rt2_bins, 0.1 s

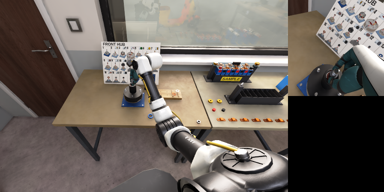R 614 -243 159, 2 31 -95, 100 -8 0, 6, tips 15 32 124, 16 62 126, 7 44 68, -10 41 61, -22 40 55. Base. Head -27 46. Camera 69 -40 653, 61 -31 -73, -45 -89 0

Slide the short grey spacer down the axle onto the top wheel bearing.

0 128 128 128 128 128 128 255 128 128 128 128 128 128 128 128 128 128 128 128 128 128 128 128 128 128 128 128
